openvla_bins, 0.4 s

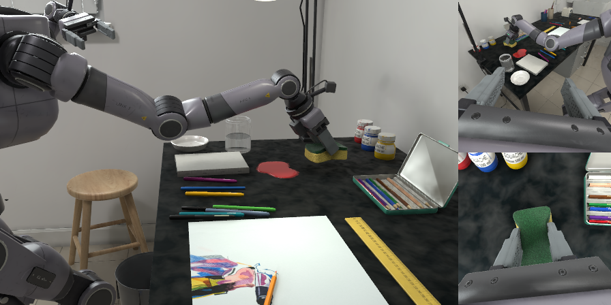R 252 -18 1151, 57 70 43, 33 29 -90, 43. L -390 -336 1311, 73 50 -46, -68 44 -59, 94. Camera 1158, 0 -95 -32

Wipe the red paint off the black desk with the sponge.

68 123 145 129 138 132 111 128 128 128 128 128 128 255
